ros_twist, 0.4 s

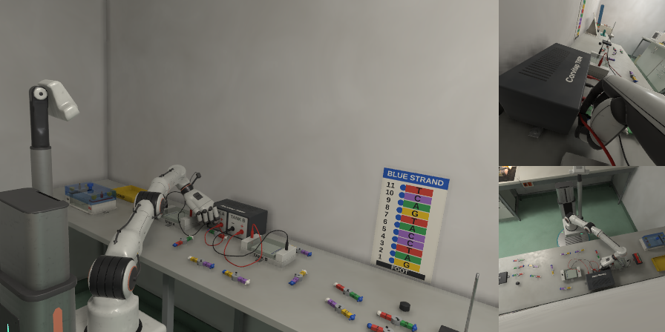R 779 245 33, 32 -8 -94, -12 -99 4, 0, tips 22 54 154, 26 78 157, 9 64 89, -15 61 79, -32 59 72. Base. Camera -588 -926 720, 80 56 -21, 59 -81 7

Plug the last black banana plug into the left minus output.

twist: {linear: {x: 0.008, y: -0.002, z: -0.003}, angular: {x: 0.00, y: -0.02, z: -0.05}}
gripper: {position: 0.000}
thumb: {thumb_x: -0.003, thumb_y: -0.002, thumb_z: 0.001}
index: {index_x: 0.002, index_y: -0.002, index_z: -0.003}
middle: {middle_x: 0.000, middle_y: 0.000, middle_z: 0.000}
ring: {ring_x: 0.000, ring_y: 0.000, ring_z: 0.000}
little: {little_x: 0.000, little_y: 0.000, little_z: 0.000}
cmd_vel: {linear: {x: 0.000, y: 0.000}, angular: {z: 0.000}}
